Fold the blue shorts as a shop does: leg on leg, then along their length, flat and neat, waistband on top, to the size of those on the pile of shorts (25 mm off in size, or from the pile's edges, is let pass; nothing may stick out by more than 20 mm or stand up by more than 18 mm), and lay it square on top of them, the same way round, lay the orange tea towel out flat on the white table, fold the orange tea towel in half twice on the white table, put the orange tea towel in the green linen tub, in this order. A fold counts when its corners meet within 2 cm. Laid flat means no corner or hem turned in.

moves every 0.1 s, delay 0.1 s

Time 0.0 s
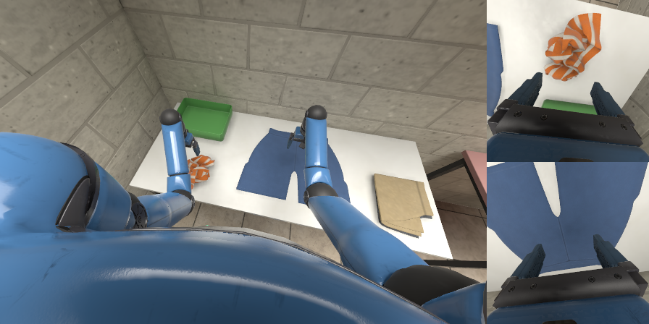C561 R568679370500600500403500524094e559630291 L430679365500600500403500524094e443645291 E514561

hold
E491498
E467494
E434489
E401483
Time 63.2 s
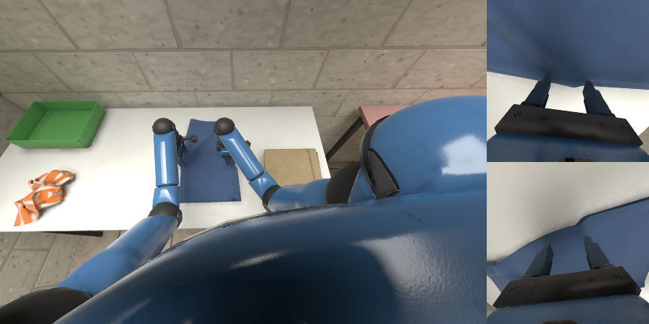C563 R481683351500600500502500400061e527645289 L425683350499600500501500400063e437637273 E478563

hold
hold
R501500500
hold
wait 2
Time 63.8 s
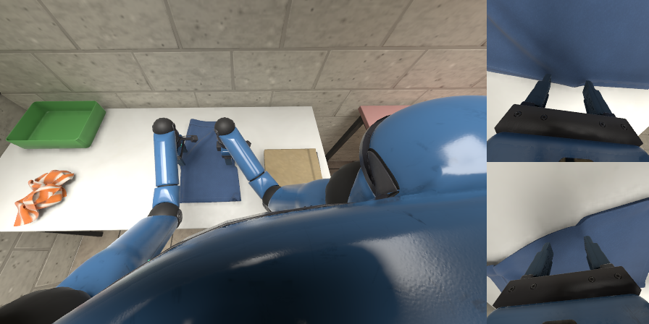C563 R481683351500600500502500400061e527645289 L425682351499600500501500400063e437637273 E478563

R500500500 L501501500
R500502500 L503502500
R500503500 L504503499
R501503500 L504504500
R501504500499500500500 L503505500
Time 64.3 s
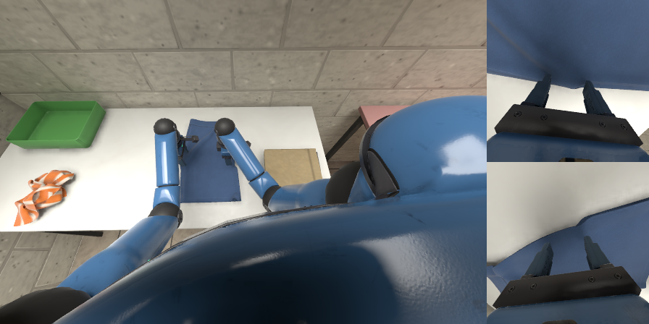C563 R481683351500600500502500400061e527646289 L426683350499600500501500400063e437637272 E478563

R500505500 L503505500
R500504500 L503505500500499499500
R500504499 L502504500
R500505499 L501505499
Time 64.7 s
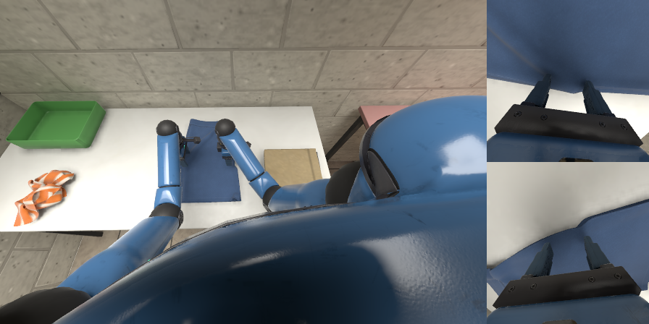C563 R481685351500600499502499400061e527646289 L427686351500600500502500400063e437638272 E478563

R500505500 L500505499
R500505500 L500505500
R500505500 L500505500
R500505500 L500505500
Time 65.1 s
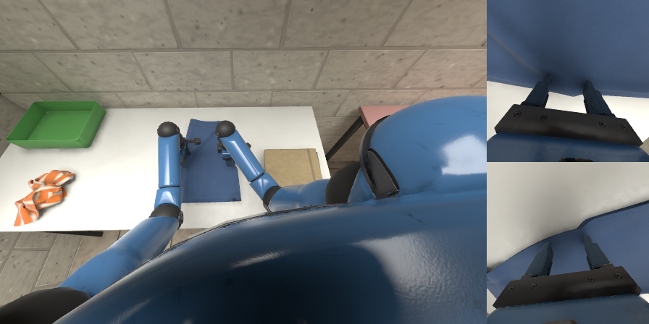C563 R481688351500600499502499400061e527646289 L428688351500600500502500400063e437638272 E478563

R500505500 L500505500
R501505500 L500505500
R501505499 L500505499
R500505499 L500505499
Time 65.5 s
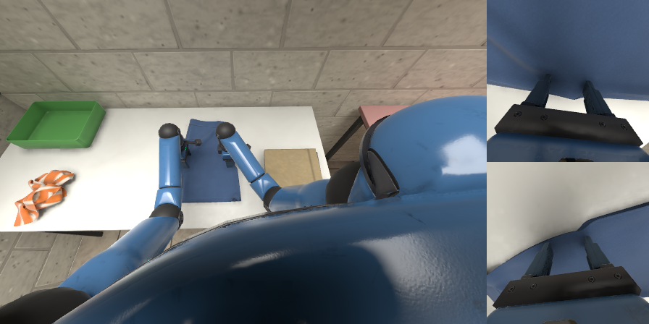C563 R481690352500600500502500400061e528646288 L428690351500600500502500400063e437638272 E478563

R500505500 L500505500
R500504500 L500504500
R500500500 L500500500
hold
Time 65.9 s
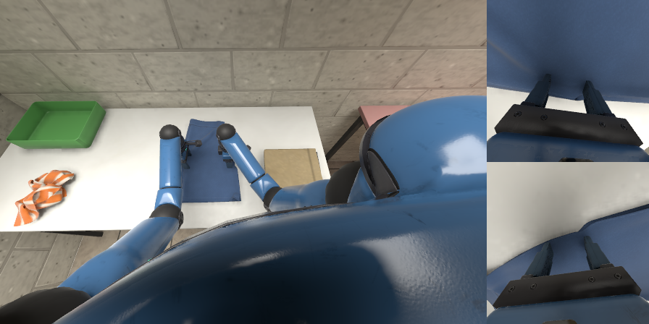C563 R481692352500600500502500400061e528646288 L427692351500600500502500400063e437638272 E478563

hold
R500500500
hold
hold
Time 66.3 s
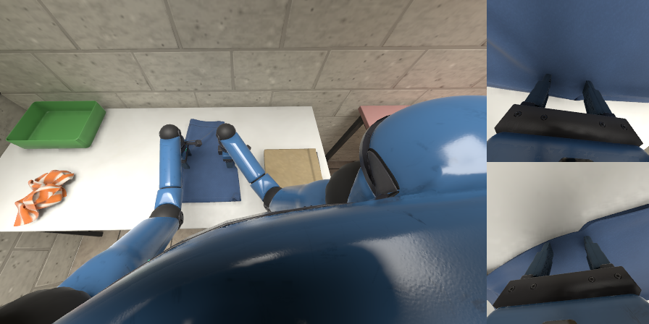C563 R481692351500600499502499400061e528646288 L428692351500600500502500400063e437638272 E478563

hold
hold
R500501500 L500501499
R500502500 L500502499
R500502500 L500503500
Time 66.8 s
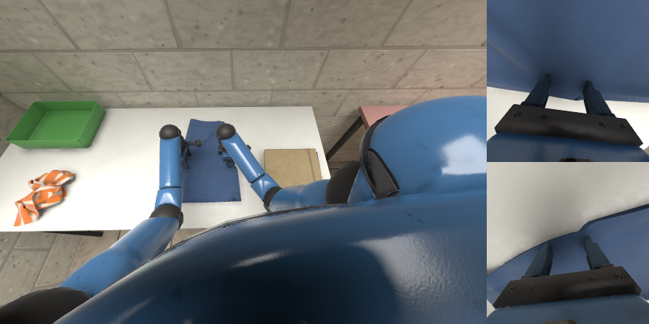C563 R481692352500600500502500400061e528646288 L428692351500600500502500400063e437638272 E478563

R500502500
R500503500
R500503500500500500493 L500503500500500500492
hold
hold
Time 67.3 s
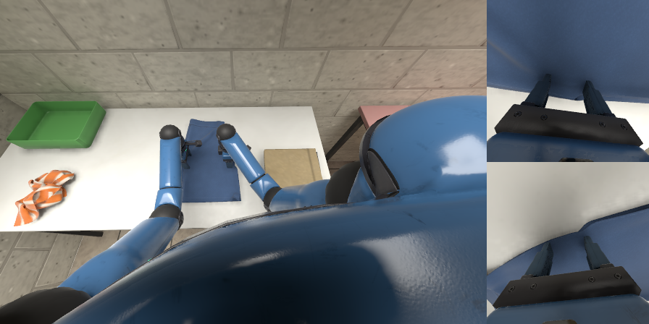C563 R481692352499600500502500400061e528646288 L427692351500600500502500400063e437638272 E478563

R500503500500500500504
hold
hold
R500504500500500499492 L500504500500500500492
R500503500
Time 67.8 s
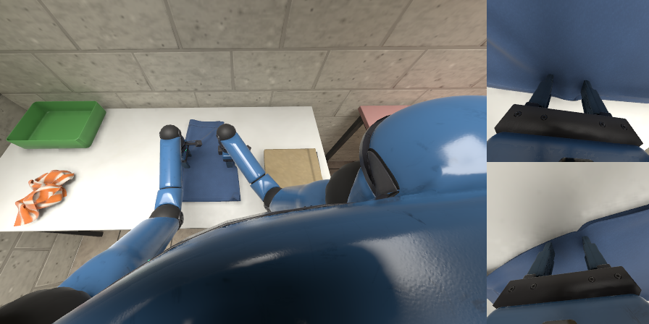C563 R481692352499600500502500400055e528646288 L427692351500600501502501400049e437638272 E478563

L500503499
hold
hold
R500504500
R500504500500500500492 L500504500499500500492
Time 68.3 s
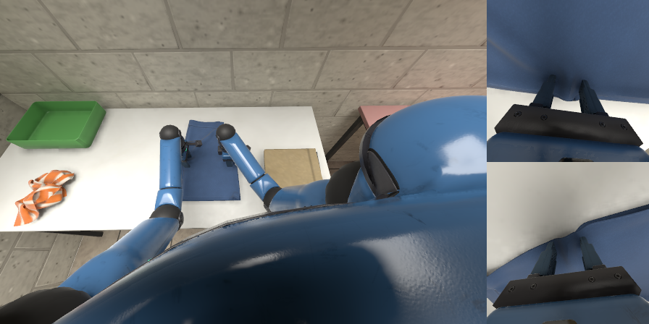C563 R481692352500600500502500400047e528646288 L428692351500600501502501400047e437638272 E478563

hold
L500503500500500500492
hold
R500503500499500500492 L499503500499500500491
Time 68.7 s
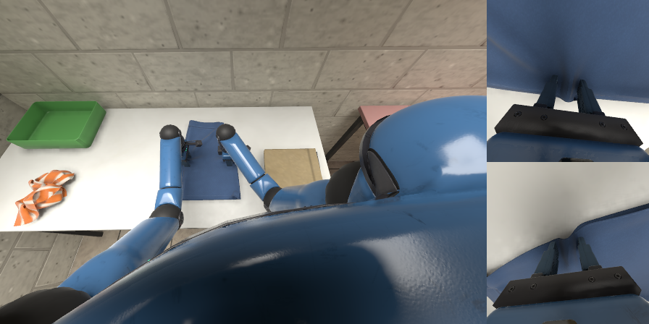C563 R481692352500600500502500400039e528646289 L428692351500600501502501400040e437638272 E478563

hold
R501504500 L500504500
R501504500 L500504499500500500500
L500503499
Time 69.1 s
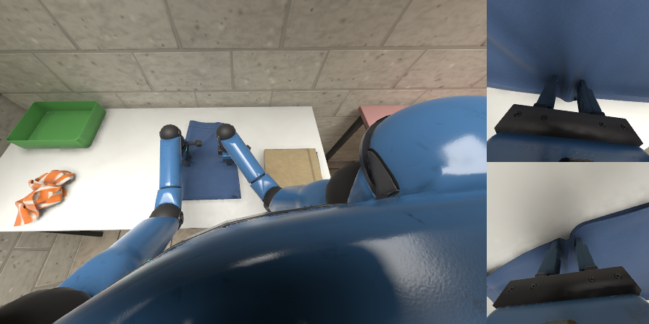C563 R481692352499600500502500400032e528646289 L428692351500600500502500400040e437638272 E478563

hold
R501504500500500499491 L499503500500500500492
L499504500
L500504500
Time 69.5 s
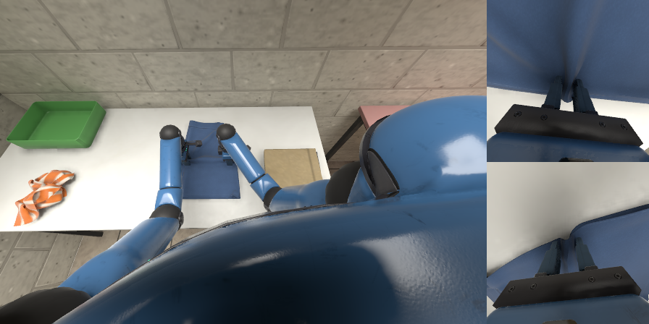C563 R481692352499600500502500400032e528646289 L428692351500600501502501400024e437638272 E478563

R500505500 L500503500499500500500
hold
R501504500
R501504500500500500492 L500504500500500500492
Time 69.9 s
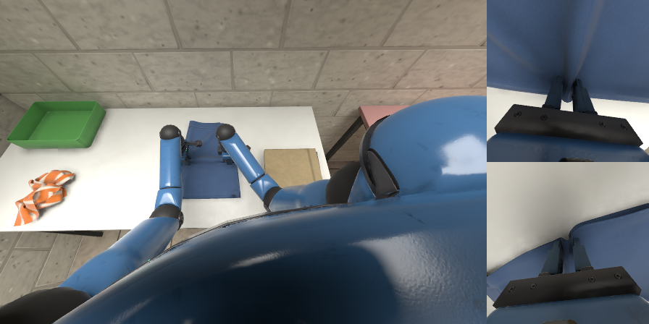C563 R481692352500600500502500400024e528646289 L428692351500600500502500400024e437638272 E478563

hold
L500503500
hold
hold
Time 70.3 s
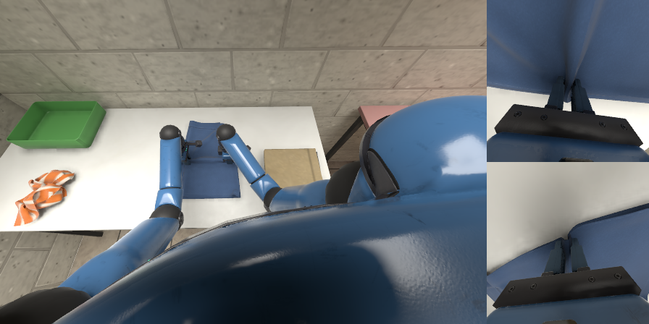C563 R481692352499600500502500400017e528646288 L428692351500600501502501400017e437638272 E478563

L499504500
R501504500499500500491 L499504500499500500492
hold
L500504501500500500500
hold
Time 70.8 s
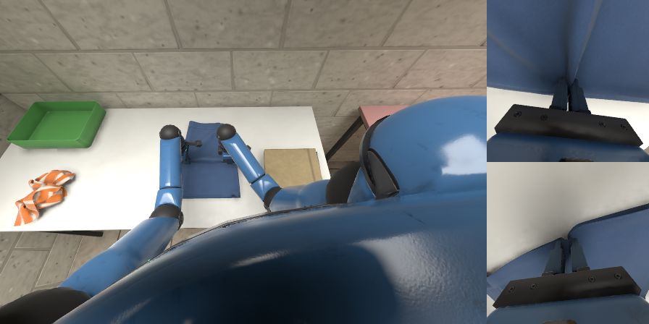C563 R481692352499600500502500400016e528646289 L427692351500600500502500400010e437638272 E478563

R500505501500500499493 L500504501500500500495
R500504501500500499493 L500504501500500500495
hold
hold
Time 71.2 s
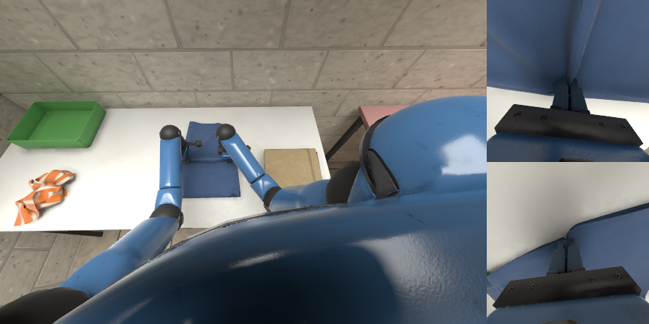C563 R481692352499600500502500400008e528646289 L428692351500600500502500400008e437638272 E478563

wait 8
R501503501 L500503501
R501498501e501494499 L500499501e500494500
R501491501e501487499 L500491501e500487500
R500484500e500481500 L500483500e500481500
R500477499e500479500 L500476499e500479500
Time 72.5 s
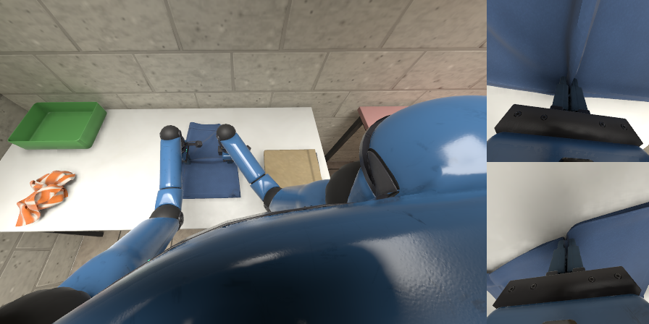C563 R481693351500600500502500400008e528646288 L428693350500600500502500400008e438638271 E478563

R501473499e500478501 L500473499e500478501
R501474500e500479501 L500475500e500478501
R500478500e500479500 L500478500e500479501
R500480500e500479500 L499480500e500479501
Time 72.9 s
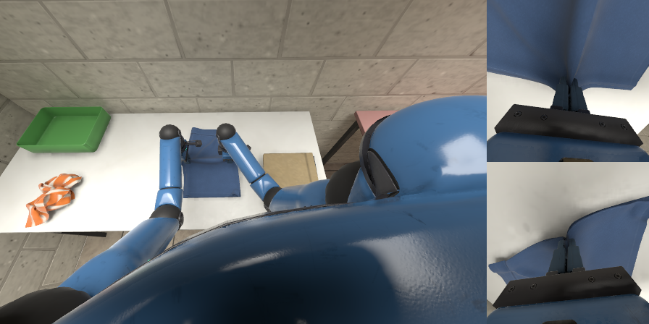C563 R481691352500600500502500400008e528646288 L428691351500600500502500400008e438638271 E478563

R500480500e500479500 L499480500e500479500
R500480500e500479500 L500480500e500479501
R500479500e500479500 L500479500e500479501
R500479500e500479500 L500479499e500479500
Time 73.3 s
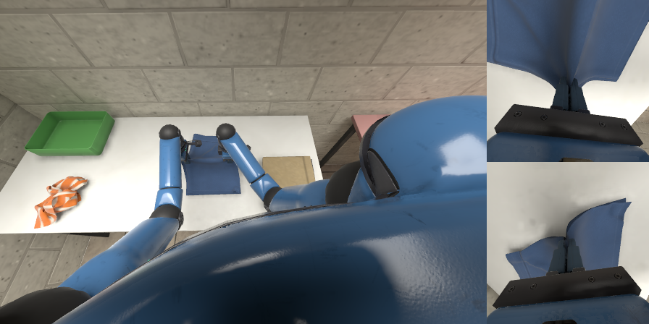C563 R481691351500600500502500400008e528646288 L428692350500600500502500400008e438638271 E478563

R500479500e500479500 L500479499e500479500
R500480499e500479500 L500480500e500479500
R500480499e500480500 L500480500e500479501
R501483500e500480500 L500482500e500480500
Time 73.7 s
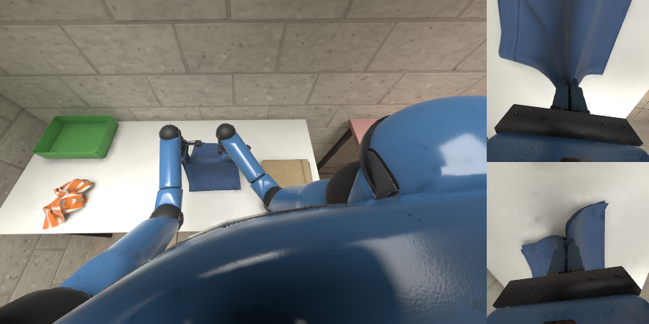C563 R481692351500600500502500400008e528646288 L428692351500600500502500400008e438638271 E478563

R501488500e501483499 L500488499e500483500
L500494499
R500498499
L500499500
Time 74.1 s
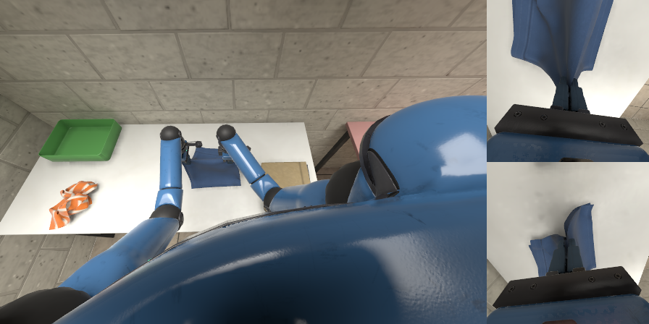C563 R481694351500600500502500400008e528646288 L428693350500600500502500400008e437638271 E478563

hold
hold
hold
hold
R501492502503501500500 L500491502503500500500
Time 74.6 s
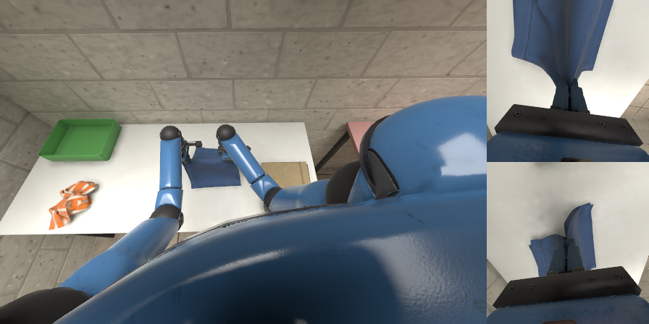C563 R481693351500600500502500400008e528646288 L428693350500600500502500400008e438638271 E478563

R501483504507501500500 L500483504506501500500
R500476505510501500500 L499476505509501500500
R501471506512501500500 L499471507512501501500
R501470506513501499500 L500470508512501501500
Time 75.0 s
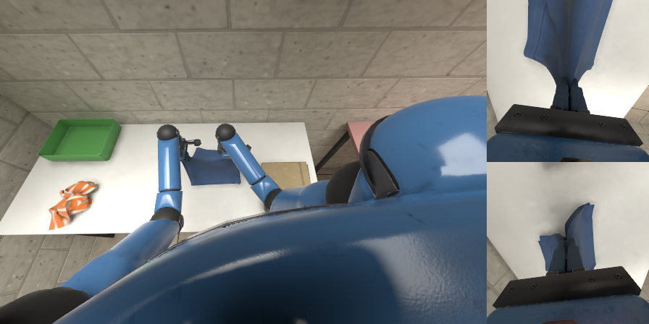C563 R481687353500600509500509400007e529647286 L428687352500600509501509400008e438640268 E478563

R501470506513501499500 L500470510512501500500
R502470508512502500500 L500470511513502500500
R503471509512503500500 L502471512513503500500
R505472509512503499500 L504471514512503500500
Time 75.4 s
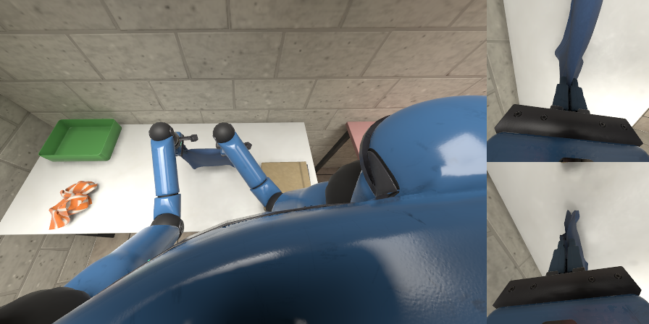C563 R481673356500596528498528404007e529647284 L428673357500596528499528404008e438641265 E478563

R506472508512503499500 L505471515512503499500
R506474507512503499500 L506473514512503499500
R506477506511503499500 L506477513510503500500
R506482505508503499500 L506482511508503500500
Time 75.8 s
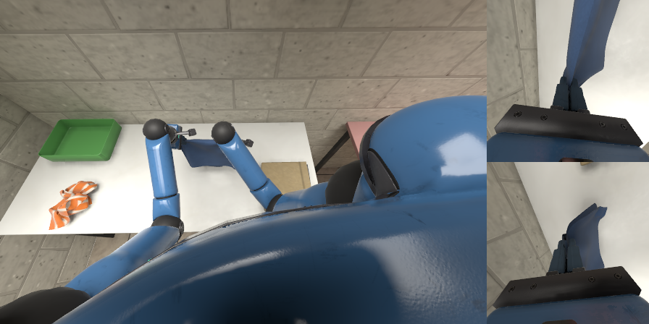C563 R484661360503589545494545411007e529647282 L430661363503589545495545411008e438642264 E478563

R504486504506502499500 L504485509507502500500
R502492503 L502492505
hold
hold
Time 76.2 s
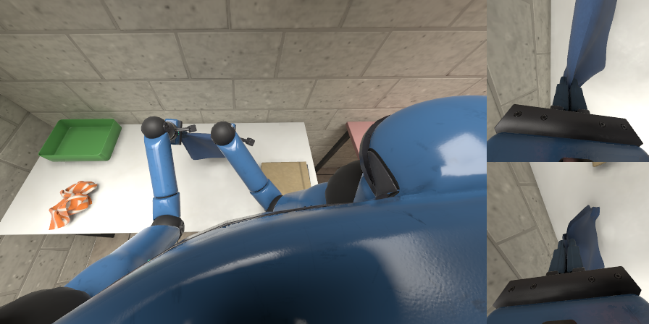C563 R485655362505585552493553415007e529647282 L432655367504585552492553415008e438641265 E478563

hold
hold
hold
hold
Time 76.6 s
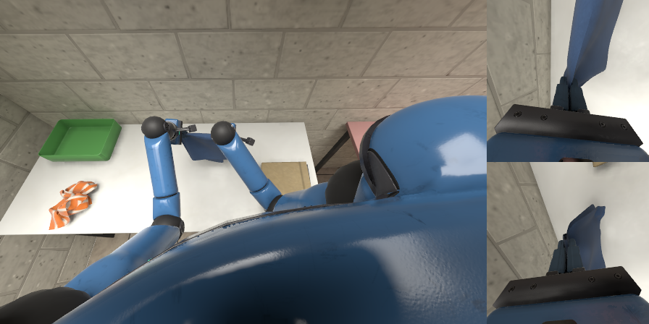C563 R485655362505585552493553415007e529647282 L432655367504585552492552415008e438641265 E478563

hold
hold
hold
hold
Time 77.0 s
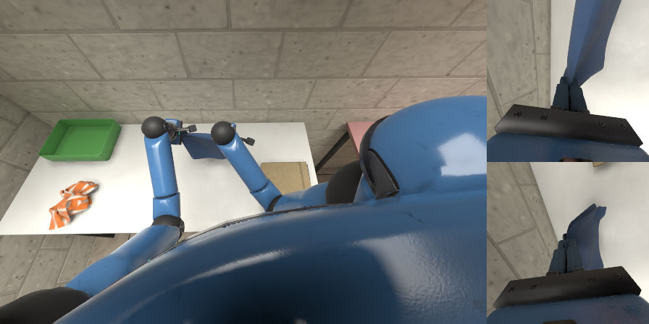C563 R485655362505585552493553415007e529647282 L432655367504585552492552415008e438641265 E478563

R501499499
hold
hold
B500500498
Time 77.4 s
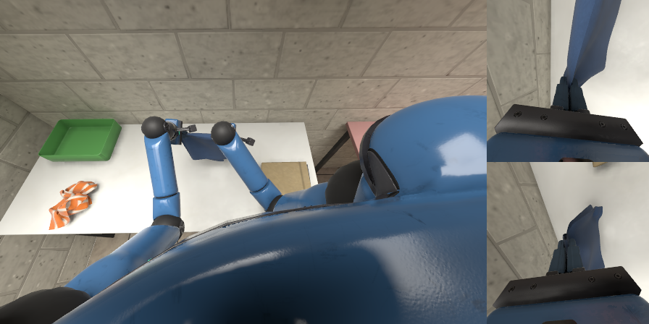C563 R485655362505585552493553415007e529647282 L432655367504585552492552415008e438641265 E478563

B500502493
B499505485
B498507476
B498509467
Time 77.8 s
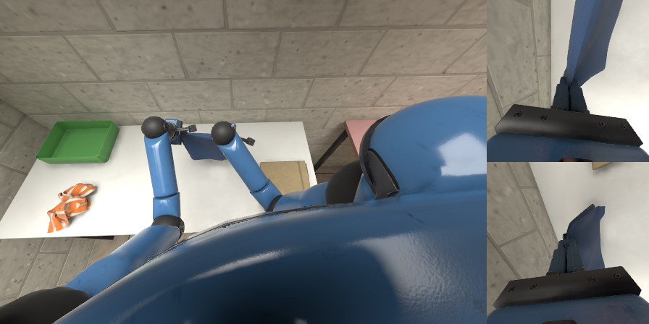C563 R485656362505585552493553415007e529647281 L432656366504585552492552415008e438641265 E478563

B498512459
B497514452
B497516445
B497518439
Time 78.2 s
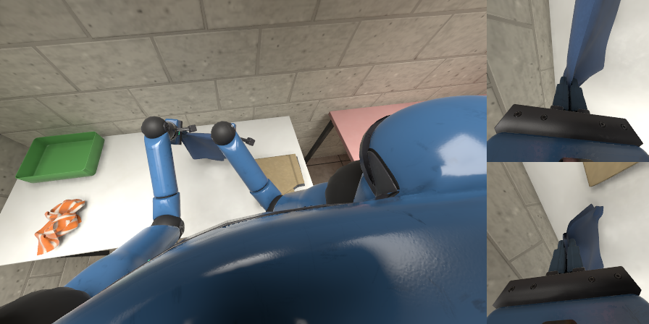C563 R485655362505585552493553415007e529647282 L432655367504585552492552415008e438641265 E478563

B497519434
B497520429
B497522425
B496523422
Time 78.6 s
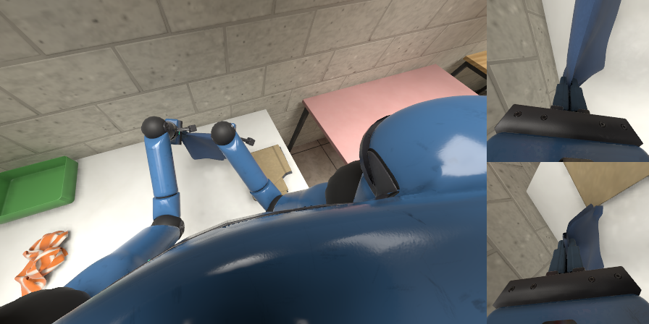C563 R485655362505585552493553415007e529648282 L432655367504585552492553415008e438641265 E478563

B496523421
B497523420
B497524420
B496523420
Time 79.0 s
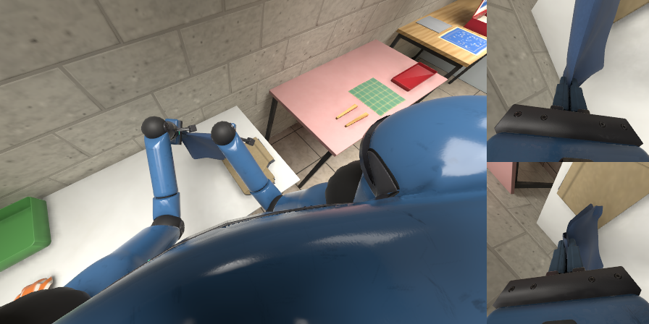C563 R485655362505585552493553415007e529648282 L432655367504585552492553415008e438641265 E478563

B496522422
B497521426
B497521430
B497519434
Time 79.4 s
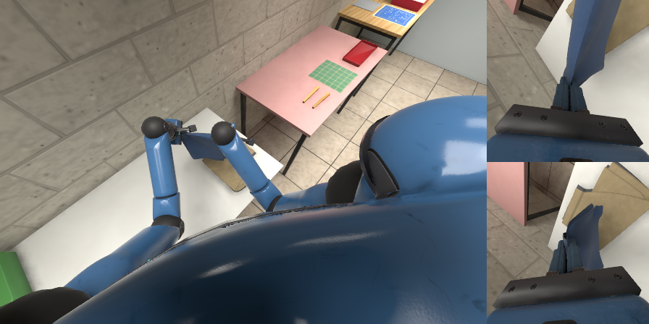C563 R485655362505585552493553415007e529648282 L432655367504585552493553415008e438641265 E478563

B497517439
B497516446
B497514453
B498511461
